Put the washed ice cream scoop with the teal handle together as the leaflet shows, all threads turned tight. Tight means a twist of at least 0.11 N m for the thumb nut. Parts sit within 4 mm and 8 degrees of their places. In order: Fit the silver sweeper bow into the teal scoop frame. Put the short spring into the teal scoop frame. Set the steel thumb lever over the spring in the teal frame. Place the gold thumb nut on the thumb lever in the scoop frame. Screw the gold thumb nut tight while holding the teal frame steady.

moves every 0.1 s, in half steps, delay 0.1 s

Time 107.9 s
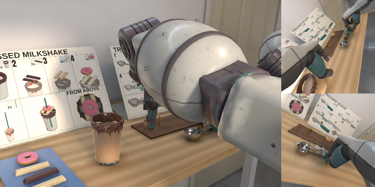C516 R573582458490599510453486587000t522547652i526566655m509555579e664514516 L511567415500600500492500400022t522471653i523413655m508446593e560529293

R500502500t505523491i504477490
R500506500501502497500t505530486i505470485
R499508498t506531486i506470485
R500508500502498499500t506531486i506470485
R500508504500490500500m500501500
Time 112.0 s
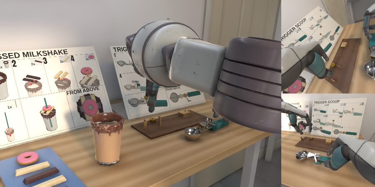C516 R577583470452582469443498582009t521537653i523580655m509554592e704537541 L513575469501600504490504401022t522471653i523413655m508446593e546519336

R503508512483500515500 L498526501
hold
hold
hold
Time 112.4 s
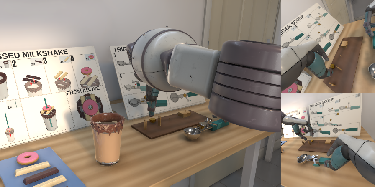C516 R577584472444572459442501582009t521537653i523580655m509554592e713546543 L513580471501600504490505401022t522471653i523413655m508446593e545520338

hold
hold
R501502502
L501500502
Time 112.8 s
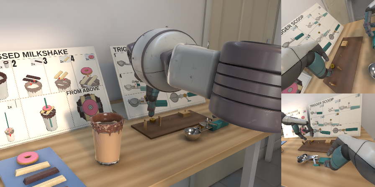C516 R577584472444572460442501582009t521537653i523580655m509554592e713547543 L513580471501600505490505401022t522471653i523413655m508446593e545520338

hold
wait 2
Rt500496500i500503500 L500502500t500499500i500502500
R498502501t500493500i499506500 L501506502t500495499i500505499m500500498
R499504503t500493500i499507500 L503510505501500502500t500499500i500502500m501500500
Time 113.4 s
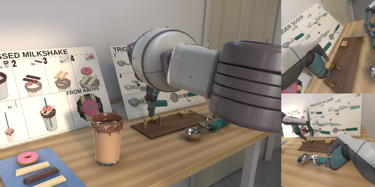C516 R577585473444572460442501582010t521537653i523580655m509554592e713547543 L514580471501600505490505401021t522471653i523413655m508446593e545520338

R499506503t500495500 L501510506i500499500m500500501
R499506503i500502500 L501510506i500498500m500500501
R500506500 L502510503
R500506500 L501512502
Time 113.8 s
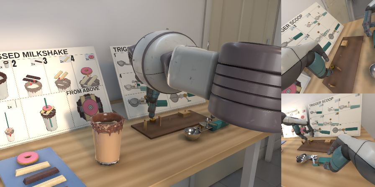C516 R577586473444572460442501582020t521530653i522587655m509554592e714547543 L514582472500600505490505401019t521470653i523414655m509446593e545521338

R500508500 L501512502
R500508500 L501512502
R500508500 L501512502
R500508500 L500510500
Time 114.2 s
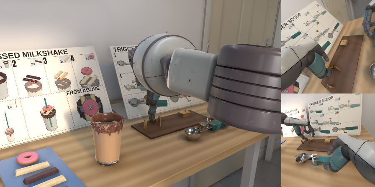C516 R577587473444573460442501582021t521529653i523587655m509554592e714549543 L514585473500600505490505401020t521470653i523414654m509446593e545522339

R500512500 L500508500
R500512500 L500508500
R500510500 L500510500
R500508500 L500510500
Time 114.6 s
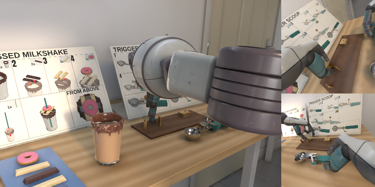C516 R577589473444573460442501582021t521529653i523587655m509554592e714550543 L514586473500600505490505401020t521470653i523414654m509446593e545522339

L500508500
R500502500 L500508500
L500506500
L500506500
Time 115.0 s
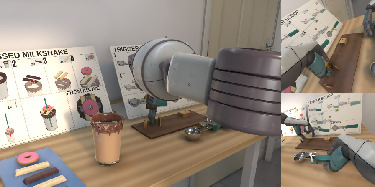C516 R577590473444573460442501582021t521529653i523587655m509554592e714551543 L514588473500600505490505401020t521470653i523414654m509446593e545523339

L500504500
L500504500
L500504500
L500504500
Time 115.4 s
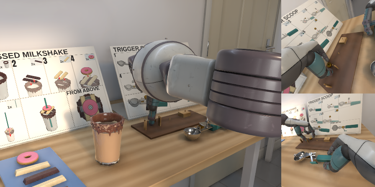C516 R577590473444572460442501582021t521529653i523587655m509554592e714551543 L514589473500600505490505401019t521470653i523414654m509446593e545523339

L500500500
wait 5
Lt500498500
Lt500495500i500503500
hold
Lt500495500i500503500
Lt500496500i500504500
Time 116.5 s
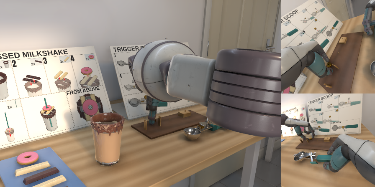C516 R577590473444573460442501582021t521529653i523587655m509554592e714551543 L514589473500600505490505401014t522466653i523416654m509446593e545523339

hold
Lt499496500i500504500
Lt499496500i500504500
Lt500496500
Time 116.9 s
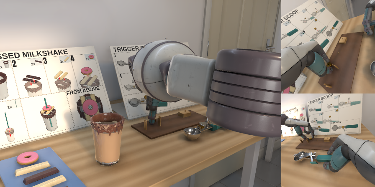C516 R577590473444573460442501582021t521529653i523587655m509554592e714551543 L514589473500600505490505401008t521462653i523420655m509446593e545523339

Lt501500500i500501500
L500502500t501496499i501504499m500500498
Lt501491497i501508497m500501496
L500504500t501489497i502511497
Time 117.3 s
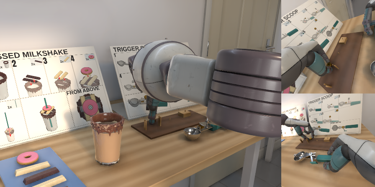C516 R577590473444573460442501582021t521529653i523587655m509554592e714551543 L514589473500600505490505401007t522461653i524422655m509446592e545523339

Lm500500496
Lt501489497m500500496
Lm500500496
Lm500500496
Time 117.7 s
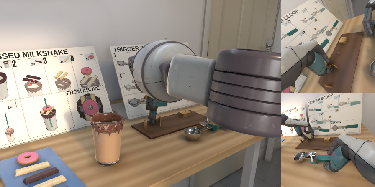C516 R577590473444572460442501582021t521529653i523587655m509554592e714551543 L514589473500600505490505401005t521460653i524423654m509446587e545523339

hold
Lm500500496
hold
Lm500500496
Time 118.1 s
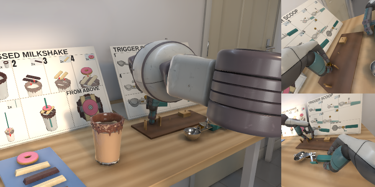C516 R577590473444573460442501582021t521529653i523587655m509554592e714551543 L514589473500600505490505401005t521460653i524423654m509446582e545523339

Rt500502500i500497500
Rt500506500i500494500 L501498502m500499498
L501492502
Rt500505500i501494500 L500474500
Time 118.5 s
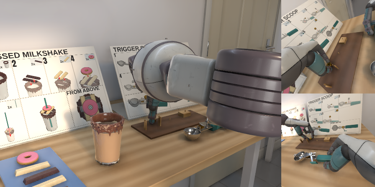C516 R577590473444573460442501582016t521533653i523583655m509554592e714551543 L514589473500600505490505401005t521459653i524423654m509446579e545523339

Rt500504500i501494500 L502454499
Rt500504500i501494500 L516434495498498501500
Rt501505499i501494499 L535430489498494501500
Rt502517495i503482494m500500497 L566452478500490500500
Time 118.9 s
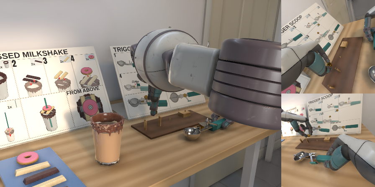C516 R577590473444572460442501582010t521536654i523579656m509554592e714551543 L518577472500600504491504400005t521459653i524422654m509445579e546517337

Rt503529489i505471488m500499496 L593482469500486500500
R499502498t504533487i506468486 L608500462500482500500e515488435
R500502500t504534487i506468486m500500496 L611500463500482500500t503490497m500499500e515492443
R500504500m500500496 L607500465499482498500e515490450
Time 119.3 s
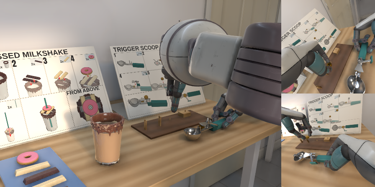C516 R577591473444572460442501582007t521537653i523577655m509553589e714551543 L535574466499600505502505400005t521459653i524422654m509445579e548514327

R500508500m500500496 L602502468499484498500e512494458
R500510500t504533488m500500496 L584502474501486497500
R500512500 L566504478499488498500t500494498
R500516500m500500496 L543506486499492498500t499498500i500502500
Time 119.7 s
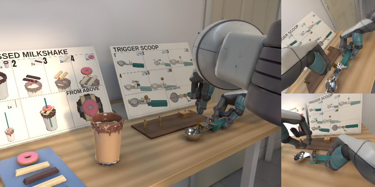C516 R577591473444572460442501582007t522538653i523577655m509554583e714551543 L556575459498600505514505401000t523450650i525431652m509444579e551513317

R500516500 L526510494t498508503i498494503m500501514
Lt499505503i499496503
R498502501500500500500m500501498 L492500502500500500500t499502503i499498502
Lt500498501i501504500
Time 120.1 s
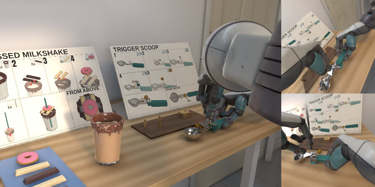C516 R577591473444572459442501582007t522538653i523577655m509554580e714552543 L560576458498600505515505401000t521455653i524427655m509446591e552513317

L497498502t500495500i501506500
Rm500501499 Lt500494500i501505500
Li500505500
L497500502499504498500t500501500i500502500
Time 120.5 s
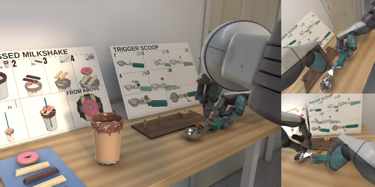C516 R577591473444572459442501582008t522537653i523577655m509555579e714552543 L559575459498600505516505401000t521450654i525432655m509445593e552513317

L491502508495514491500t500507500i499496500
L487502514493526483500t500515500i498485501
L485504518492530482500t500517499i497479500
L483502519492530482500i498486499
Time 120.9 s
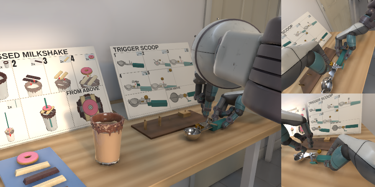C516 R577591473444572459442501582008t522537653i523577655m509555578e714552543 L558575460506600501503501400004t521460654i523424656m509445593e551513319

L485502518492532482500
L485502518492532482500t500503500i500499499
L485506518492530482500
L485506518492530482500
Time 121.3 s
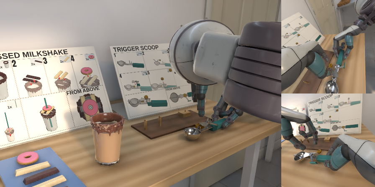C516 R577591473444572459442501582008t522537653i523577655m509555578e714552543 L555576463518598492480496402019t521469653i522415655m509445593e548514329

L487508517492530482500
L487510517492532482500
L485514518491532480500
L486518520491530480500
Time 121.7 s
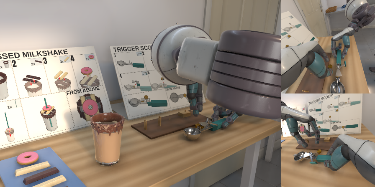C516 R577591473444572459442501582008t522537653i523577655m509555578e714552543 L553578467529594480456495411019t521470653i523415655m509445593e545518347

L486520520492530482500
L488522519490530483500
L488522519490532483500
L488524519490532483500
